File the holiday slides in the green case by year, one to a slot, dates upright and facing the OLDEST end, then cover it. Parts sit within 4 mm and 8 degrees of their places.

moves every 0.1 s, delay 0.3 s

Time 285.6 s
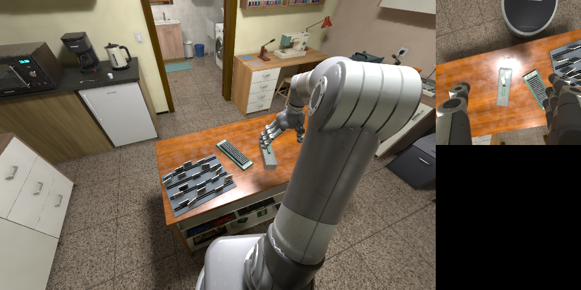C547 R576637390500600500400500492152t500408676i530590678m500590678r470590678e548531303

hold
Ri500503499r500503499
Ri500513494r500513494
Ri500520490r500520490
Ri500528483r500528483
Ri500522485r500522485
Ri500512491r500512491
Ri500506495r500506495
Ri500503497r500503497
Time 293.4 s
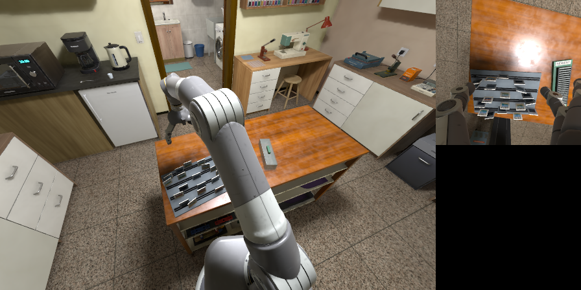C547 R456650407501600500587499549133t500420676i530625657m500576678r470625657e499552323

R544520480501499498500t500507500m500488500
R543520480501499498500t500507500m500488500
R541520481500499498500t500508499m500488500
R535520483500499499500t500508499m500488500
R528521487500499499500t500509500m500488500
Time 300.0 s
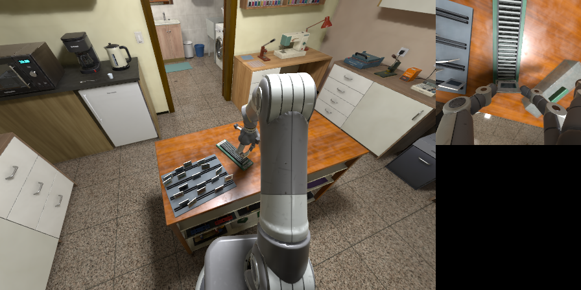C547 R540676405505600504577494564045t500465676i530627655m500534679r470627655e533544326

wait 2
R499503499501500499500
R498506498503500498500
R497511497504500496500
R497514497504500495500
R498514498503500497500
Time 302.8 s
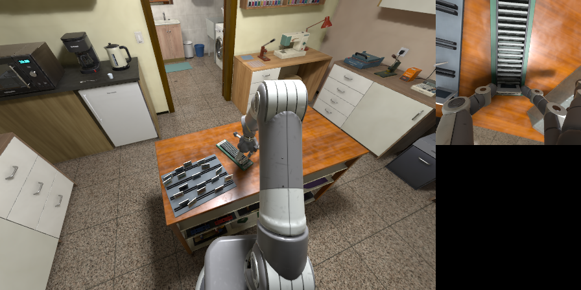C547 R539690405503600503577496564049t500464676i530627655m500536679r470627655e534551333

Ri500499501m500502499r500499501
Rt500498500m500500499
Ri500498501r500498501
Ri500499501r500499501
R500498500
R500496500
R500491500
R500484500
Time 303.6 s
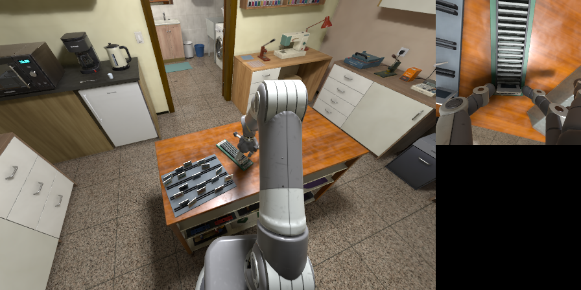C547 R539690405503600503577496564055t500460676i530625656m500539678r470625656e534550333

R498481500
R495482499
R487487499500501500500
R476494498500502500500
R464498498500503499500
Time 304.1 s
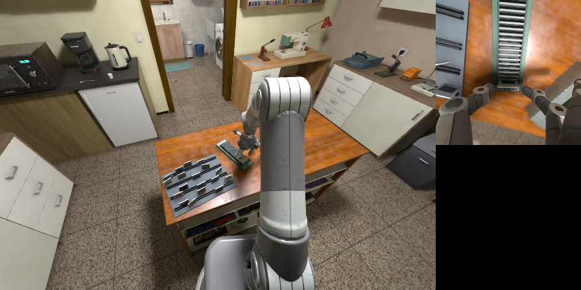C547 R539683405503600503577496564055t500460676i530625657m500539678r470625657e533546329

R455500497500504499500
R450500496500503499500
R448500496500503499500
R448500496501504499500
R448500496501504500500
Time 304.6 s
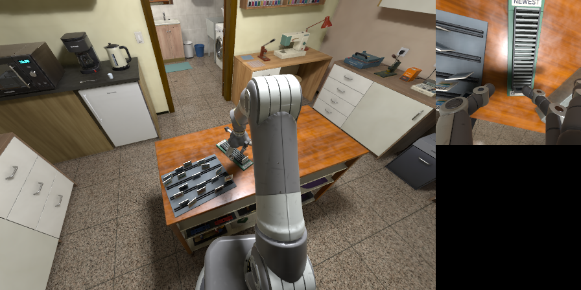C547 R521680403504600503580495560055t500460676i530625657m500539678r470625657e523546327

R448500496500504500500
R448500496500503499500e477508499
R448501496500503499500
R448501496501504500500
R449503496501504500500
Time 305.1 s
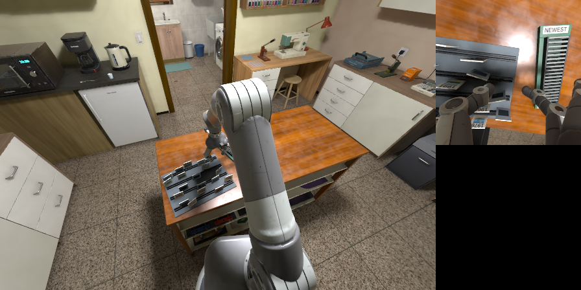C547 R491680401506600504584493554055t500460676i530625657m500539678r470625657e508549325

R449504496500503500500
R454505497500503499500
R463506497501503499500
R473505498
R485502499
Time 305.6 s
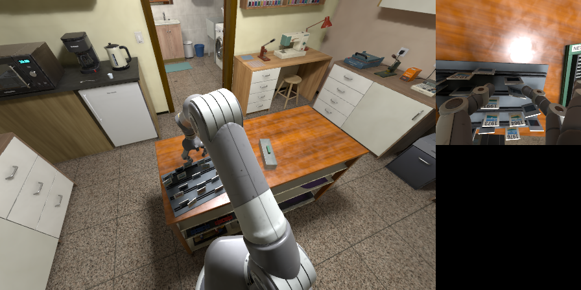C547 R463681398508600504588492548055t500460676i530625657m500539678r470625657e493556324

R494502500
R498502500500500501500
hold
hold
hold
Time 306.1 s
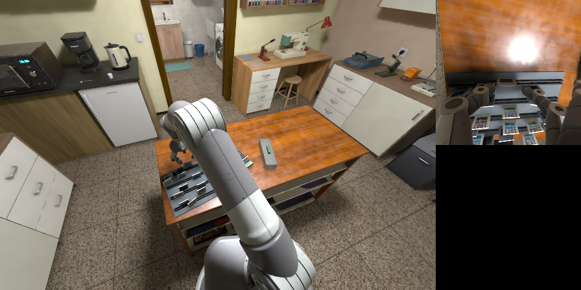C547 R452684397508600504589491546055t500460676i530625657m500539678r470625657e488559324

hold
R501503500
R501506500
R501509500
R501511500
R500511499
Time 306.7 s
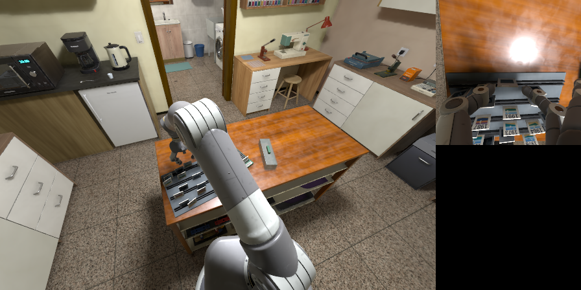C547 R452685397508600504589491546055t500460676i530625657m500539678r470625657e488560324

R500510499
R500507500
R500504501
hold
hold
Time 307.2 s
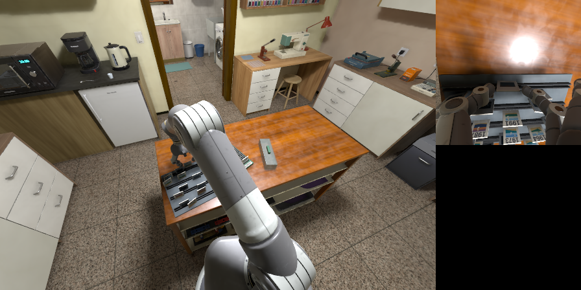C547 R453690397508600504589491546055t500460676i530625657m500539678r470625657e487562326

hold
Rt500506500i500501499m500494500r500501499
hold
hold
hold
Rt500503499m500495499
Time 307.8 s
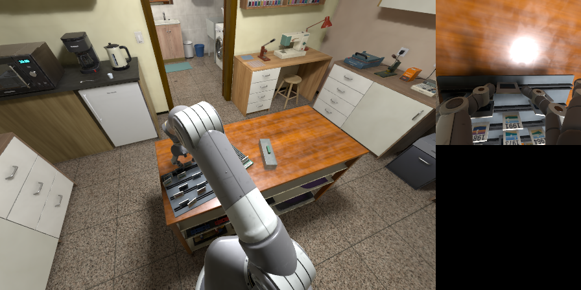C547 R452691397508600504589491546049t500463676i530626656m500535678r470626656e487563326

Rt500504498m500493498
Rt500505498m500492498
Rt500506498m500491498
Rt500507498m500490498
Rm500489498
hold
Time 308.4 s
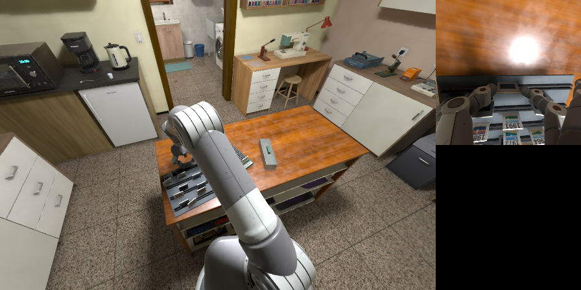C547 R452691397508600504589491546046t500465676i530626656m500534678r470626656e487563326

hold
R501496499
R501490499
R500479500
R500470500
R501467500
R504469501
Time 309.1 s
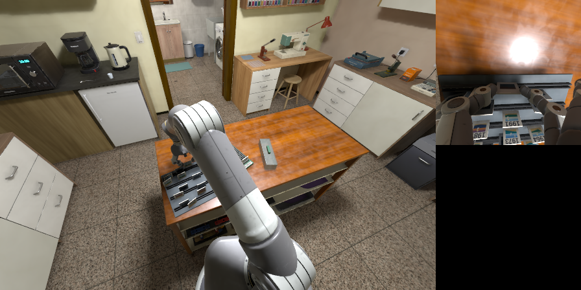C547 R453688397508600504589491545045t500465675i530626656m500534678r470626656e488560324

R513479502499499500500
R523489502499498500500
R535496504500497500500
R544499505500497500500
R550500505499497499500
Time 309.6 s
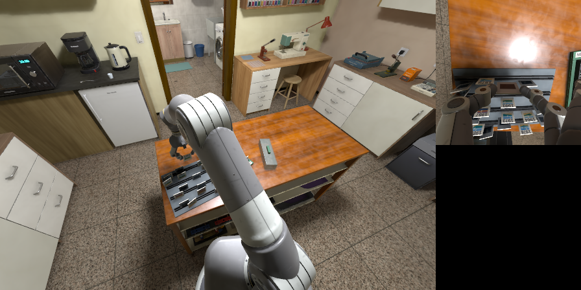C547 R457673398508600504588491547045t500465675i530626656m500534678r470626656e494552321

R552500506500496499500
R553500506500496500500
R553499506500497500500
R553500506500497500500
R553500506500496500500
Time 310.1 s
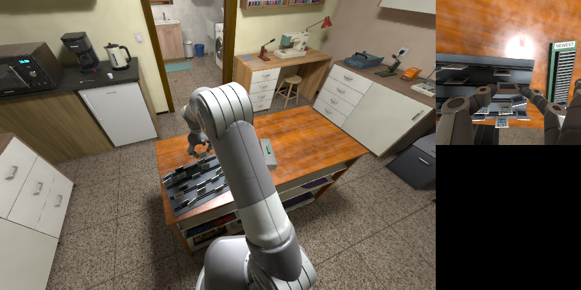C547 R482672401508600505585491553045t500465675i530626656m500533678r470626656e506546321

R553500505500496499500
R553501506500497499500
R552502506500497500500
R550503506500497500500
R543503505500497500500
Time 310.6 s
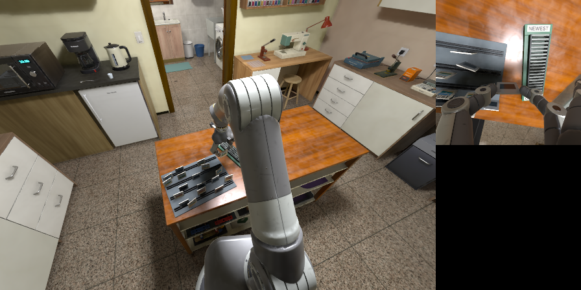C547 R512672404507600505581491559045t500465675i530626656m500533678r470626656e519544323

R534503503500498500500e519501505
R521502502500499499500
R512502501
R504502501
R501502501
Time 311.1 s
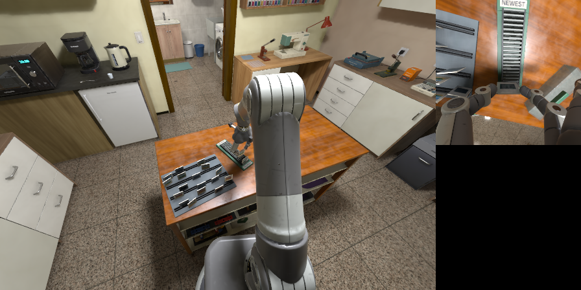C547 R536674407507600505578491562045t500465675i530626656m500533678r470626656e530544326

hold
R500501500500499500500
hold
hold
hold
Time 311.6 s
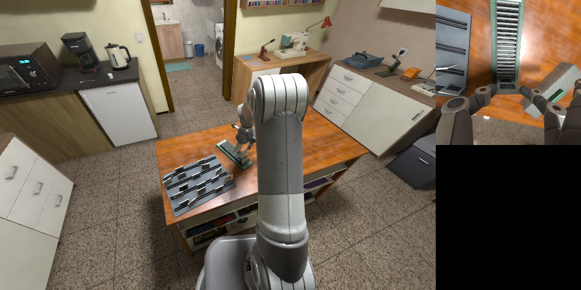C547 R537675407507600505577491563045t500465675i530626656m500533678r470626656e530545327

R499503499502500498500
R498507498503499496500
R497511497504499495500
R497515498505500494500
R498515498503500496500
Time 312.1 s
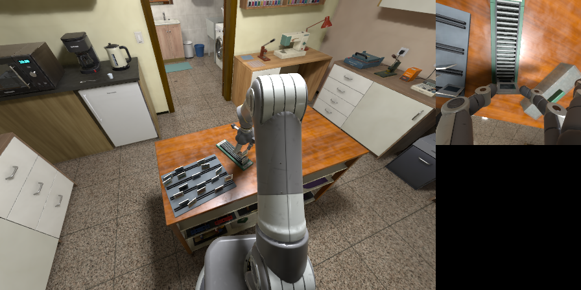C547 R537677407510599508576487564045t500465675i530626656m500533678r470626656e528545326

R499512499
R500508500
R500505500
R499504499
R498504498
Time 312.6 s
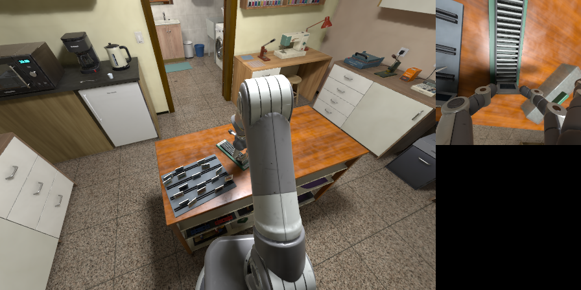C547 R536684407516598512575480563045t500465675i530626656m500533678r470626656e523547328

R499505499499500501500
R501506501498500503500
R503508502496500505500
R504509503495500506500t500500501m500499500
R503508502496500505500m500498499
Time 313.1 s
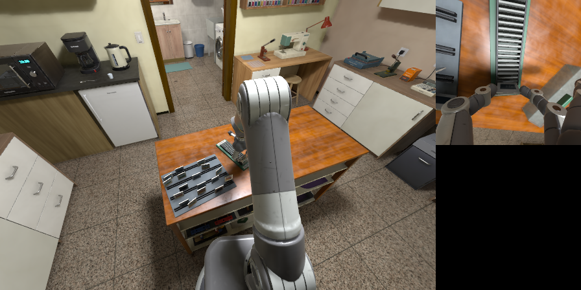C547 R536687407514598511575482563045t500465675i530626656m500534678r470626656e524548330

R502505501t500501502m500496499
R500502500500500501500t500503501m500495499
Rt500505500m500494499
Rt500506499m500493499
hold
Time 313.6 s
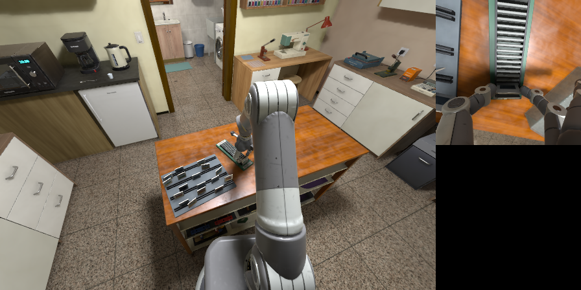C547 R537690407507600505576491564047t500464677i530626656m500534678r470626656e530551334

Rt500501499m500499500
Rt500499500
Rm500501500
R500499500t500498500m500502499
Rt500496500m500503500
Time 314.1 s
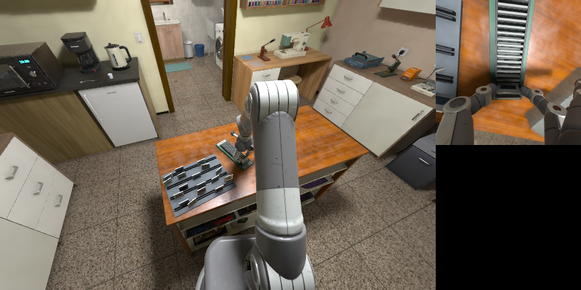C547 R537690407507600505576491564047t500464677i530626656m500535678r470626656e530551334

Rt500495500m500504500
Rt500494499i500499501r500499501
Rt500497499m500501500
hold
hold
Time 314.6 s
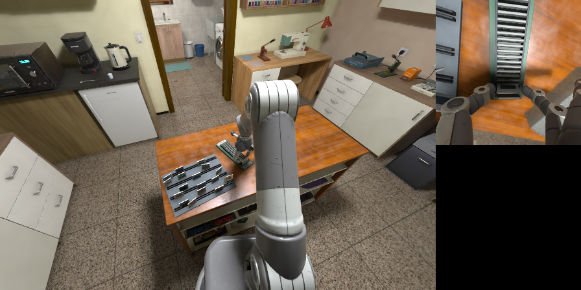C547 R537690407507600505576491564056t500459677i530626656m500539678r470626656e530551334

hold
R500498500
R500495500t500501500
R500488500
R500483500
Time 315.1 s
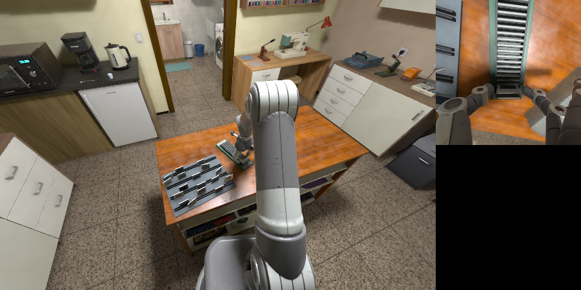C547 R537690407507600505576491564057t500458676i530625657m500539678r470625657e530551333

R498482499
R494484498500501500500
R485489497499504500500
R475495494499506500500
R464499492500507500500
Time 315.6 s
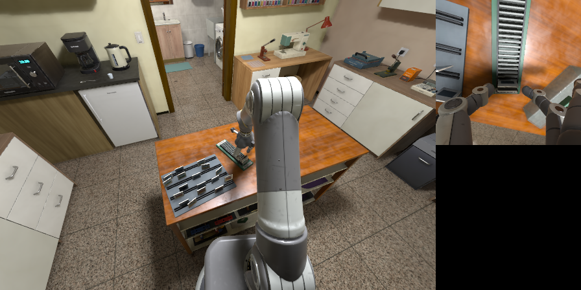C547 R536681407507600506577491564057t500459676i530625657m500539678r470625657e529547329

R457500490500509501500
R453500490500510501500
R452500490500511501500
R451501489499511501500
R452502489499510501500
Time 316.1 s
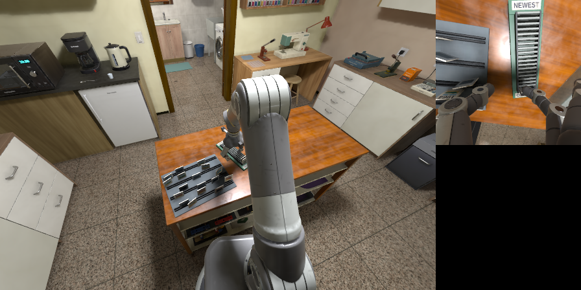C547 R516680402507600504586492551057t500459676i530625657m500539678r470625657e519546326

R453504489500510501500
R455505489500510501500
R462505491500508500500
R471505494500506500500
R482503496500504501500
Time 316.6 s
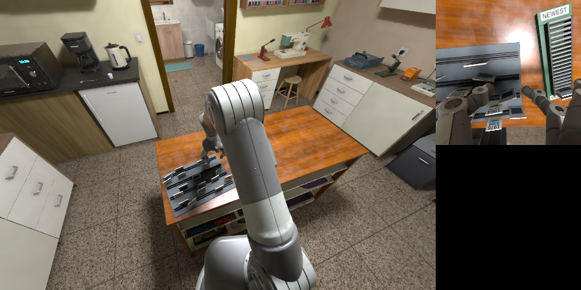C547 R489682396506600502594494532057t500459676i530625657m500539678r470625657e505548323

R491502497e500502501
R497502499
hold
R499501500
hold
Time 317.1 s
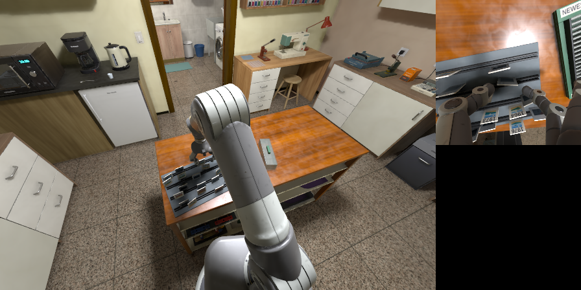C547 R480683394506600502596494526057t500459676i530625657m500539678r470625657e501549322

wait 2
R500502500
R500506500
R500510500500501500500
R499512500
R499511500500500500500
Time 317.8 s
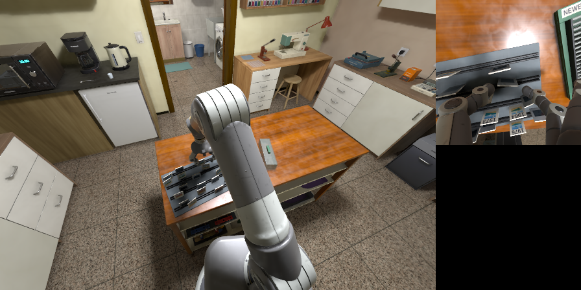C547 R480684394506600502596494526057t500459676i530625657m500539678r470625657e500550323

R500509500
R501506500
R501504500
R500502500
hold
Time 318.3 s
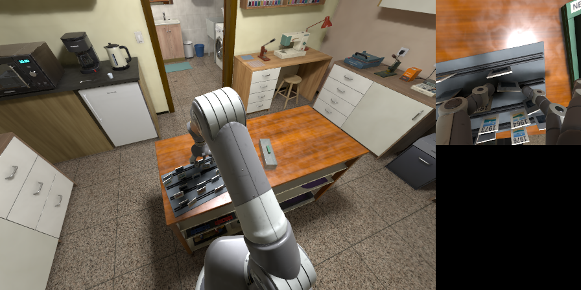C547 R480690394506600501596494526057t500459676i530625657m500539678r470625657e499553325

hold
hold
Rt500506500i500501499m500494500r500501499
hold
hold
Rt500503500
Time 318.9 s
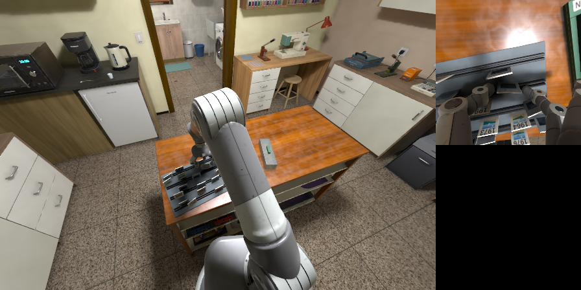C547 R480691394506600502596494526055t500460676i530625656m500538678r470625656e499553325

Rt500504500m500496500
Rt500505499m500495499
Rt500506499m500493499
Rt500507498m500491498
Rm500490497
Rt500507498m500489497
hold
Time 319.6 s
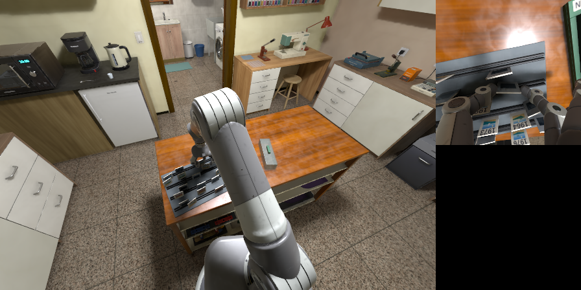C547 R480691394506600502596494526046t500465676i530626656m500534679r470626656e499553325

hold
R500496500
R500491500
R500481499
R500471499
R502467500
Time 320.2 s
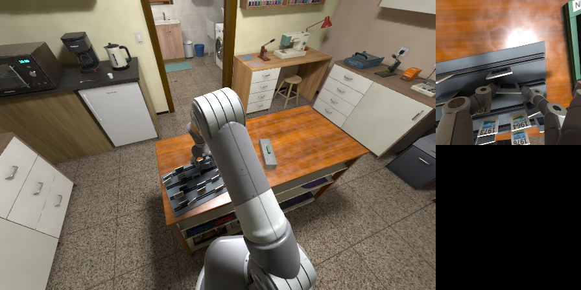C547 R480690394506600502596494526045t500465676i530626656m500534678r470626656e499552324

R504469501500499500500
R511478503499498500500
R520487505499496500500
R531495509500493500500
R540499511500491500500
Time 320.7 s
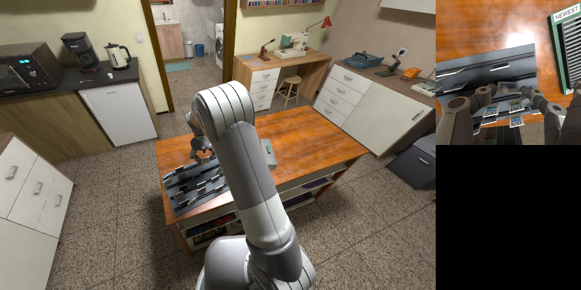C547 R481674394506600502596494527045t500465676i530626656m500534678r470626656e504545318

R546500512500490500500
R549500513500490500500
R550501513500489500500
R551502513500489499500
R550503513500490499500
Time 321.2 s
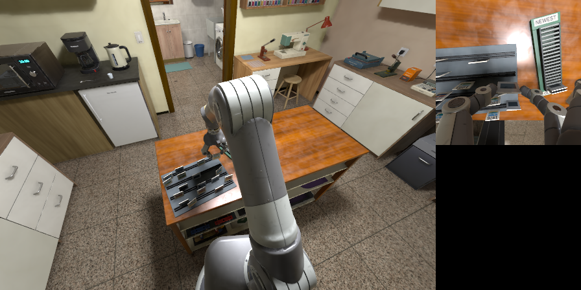C547 R501672400505600503591494541045t500465676i530626656m500534678r470626656e515543321

R547503512500490500500
R540503510500491500500
R531503508500493500500
R520502505
R511502503501498499500
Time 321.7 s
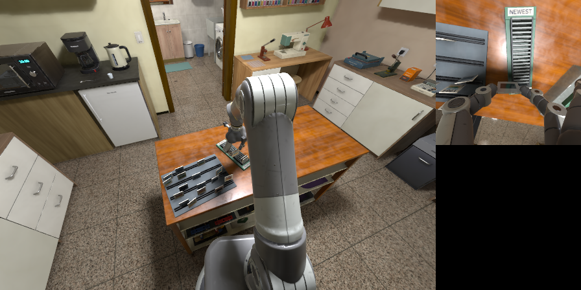C547 R528674407505600503580494559045t500465676i530626656m500534678r470626656e527545326

R504502501
R501502500
R500502500
hold
hold
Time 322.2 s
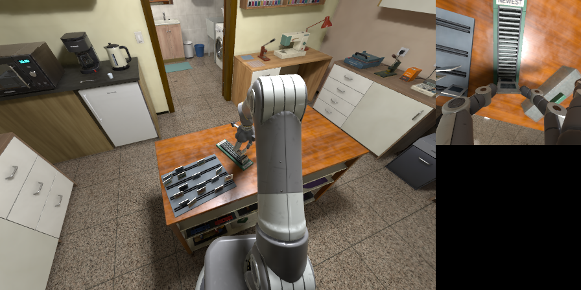C547 R536675409505600504577493564045t500465676i530626656m500534678r470626656e530546328

hold
R499503500501500499500
R498506500502500497500
R497511499503501495500
R496515498504501495500
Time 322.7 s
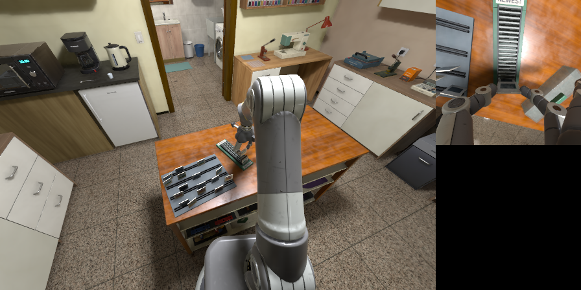C547 R536676409506600505577493564045t500465676i530626656m500534678r470626656e529546328

R497515498503500496500
R500511499
R500508500
R500506500
R499504499
